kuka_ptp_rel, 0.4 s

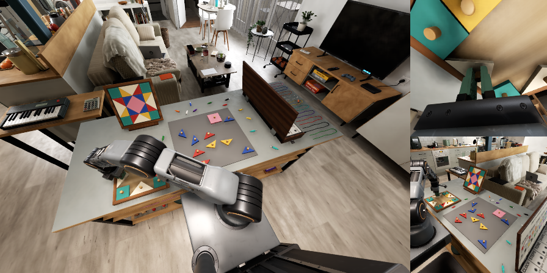R joints -54 63 64 0 53 85, 403 474 33, 0 0 -100, -51 -86 0, 12. Torso joints 518. Base. Camera 9 142 736, 55 -20 -81, -34 -94 0

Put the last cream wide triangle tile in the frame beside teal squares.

PTP_REL {A1 0.02, A2 -0.23, A3 0.47, A4 0.13, A5 -0.62, A6 -0.21}
GRIP(26.7)
